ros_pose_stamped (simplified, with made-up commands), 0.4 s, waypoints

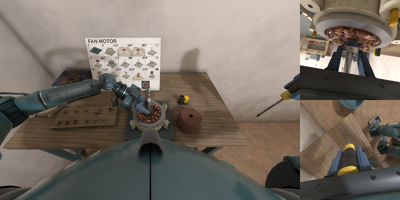R 309 -390 293, 1 3 -100, -94 35 0, 29. L 394 9 90, -19 -78 -59, 97 -24 0, 34. Base. Head 0 50. Camera 106 0 493, 64 0 -77, 0 -100 0
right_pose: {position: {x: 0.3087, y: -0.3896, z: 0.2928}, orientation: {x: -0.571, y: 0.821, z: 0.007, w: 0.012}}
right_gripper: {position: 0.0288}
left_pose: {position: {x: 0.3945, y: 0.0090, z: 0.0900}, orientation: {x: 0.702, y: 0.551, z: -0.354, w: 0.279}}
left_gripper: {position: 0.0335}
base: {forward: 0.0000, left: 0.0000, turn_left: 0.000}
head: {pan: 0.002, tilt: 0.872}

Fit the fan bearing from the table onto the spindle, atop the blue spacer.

right_pose: {position: {x: 0.3094, y: -0.3895, z: 0.2927}, orientation: {x: -0.571, y: 0.821, z: 0.007, w: 0.012}}
right_gripper: {position: 0.0004}
left_pose: {position: {x: 0.3947, y: 0.0090, z: 0.0890}, orientation: {x: 0.702, y: 0.551, z: -0.354, w: 0.279}}
left_gripper: {position: 0.0455}
base: {forward: 0.0001, left: -0.0001, turn_left: 0.000}
